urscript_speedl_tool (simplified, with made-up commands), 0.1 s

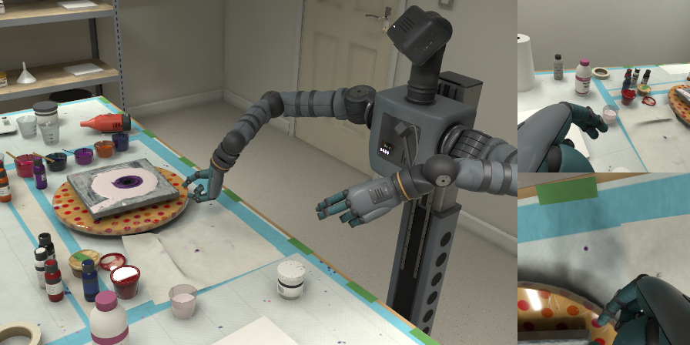R -172 790 1393, -89 40 19, 40 91 -8, 10, tips 15 29 123, 16 64 124, 6 44 74, -10 40 66, -21 39 59. L 191 591 994, -37 71 60, 85 0 52, 76, tips 15 -1 125, 23 -92 126, 6 -92 126, -10 -40 66, -22 -39 60. Camera 873, 2 46 89, 100 -4 0

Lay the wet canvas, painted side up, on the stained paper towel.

right: speedl(in_tool([0.000, 0.000, 0.000, 0.00, 0.00, 0.00]), a=5)
right: rq_move(214)
right: set_thumb([0.004, -0.024, 0.007])
right: set_index([-0.004, 0.030, 0.010])
right: set_middle([0.000, 0.000, 0.000])
right: set_ring([0.000, -0.003, 0.011])
right: set_little([0.000, 0.000, 0.000])
left: speedl(in_tool([0.000, 0.000, 0.000, 0.00, 0.00, 0.00]), a=5)
left: rq_move(52)
left: set_thumb([0.000, 0.000, 0.000])
left: set_index([0.000, 0.000, 0.000])
left: set_middle([0.000, 0.000, 0.000])
left: set_ring([0.000, 0.000, 0.000])
left: set_little([0.000, 0.000, 0.000])
